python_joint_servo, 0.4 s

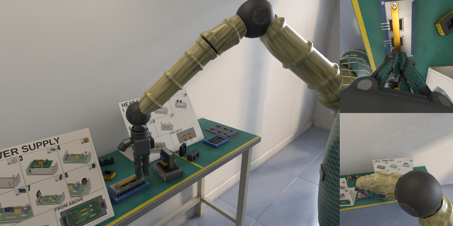R joints 135 -15 20 86 -6 -47 164, 781 98 67, 1 0 -100, 70 -71 1, 8. Torso joints 519. Base. Camera 359 738 566, 40 -85 -33, -91 -42 -2
arm.servo_j([2.362, -0.262, 0.347, 1.508, -0.099, -0.820, 2.854])
arm.gripper.move(0.008)
torso.move(0.519)
base.move(0.000, 0.000, 0.000)

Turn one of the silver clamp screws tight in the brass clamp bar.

arm.servo_j([2.347, -0.224, 0.386, 1.505, -0.175, -0.832, 2.732])
arm.gripper.move(0.023)
